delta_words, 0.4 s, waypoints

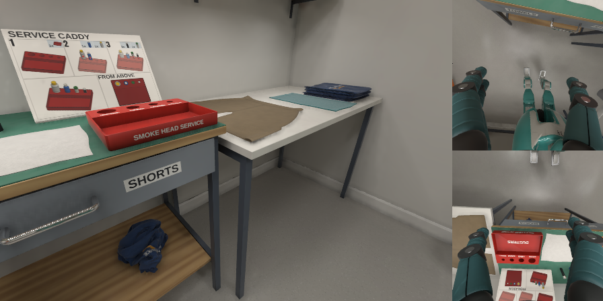R -65 -115 335, 0 100 0, -70 0 -72, 126, tips 0 -75 146, 12 74 147, -12 74 147. L -364 -48 75, 0 100 0, 70 0 72, 126, tips 0 75 145, 12 -74 147, -12 -74 147. Base. Head -46 26. Camera 1062, 0 44 90, 100 0 0

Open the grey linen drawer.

R right 1 tipaway 0 L right 1 up 1 tipaway 0 B473442483
